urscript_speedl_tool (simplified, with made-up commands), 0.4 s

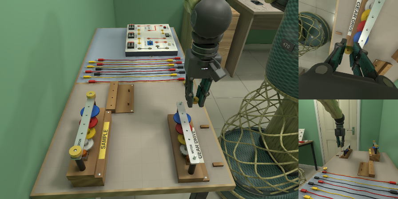R 139 379 454, 0 100 0, -100 0 -5, 20. Camera 499, 0 65 76, 100 -1 0

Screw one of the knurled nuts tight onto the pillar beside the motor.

speedl(in_tool([0.224, 0.045, -0.025, 0.00, 0.00, 0.00]), a=5)
rq_move(254)
